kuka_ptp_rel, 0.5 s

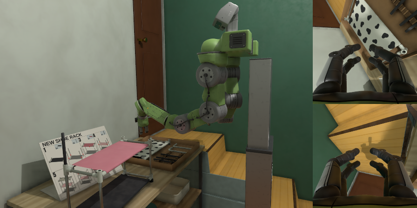R joints 62 -21 55 78 150 99 15, 313 -629 944, 23 -44 -86, 33 87 -36, 24, tips 18 -20 146, 18 20 146, -18 20 146, -18 -21 147. L joints -12 -2 54 59 57 -95 -6, 607 -40 994, 36 -56 -75, -52 55 -66, 20, tips 19 18 146, 18 -18 147, -18 -18 147, -18 18 147. Torso joints 769. Base. Camera -182 1253 1373, 46 -88 -14, -89 -46 -3

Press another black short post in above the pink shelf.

R: GRIP(23.7)
L: PTP_REL {A1 -10.48, A2 1.26, A3 -0.97, A4 -3.23, A5 -5.78, A6 -7.21, A7 -3.28}
L: GRIP(20.2)
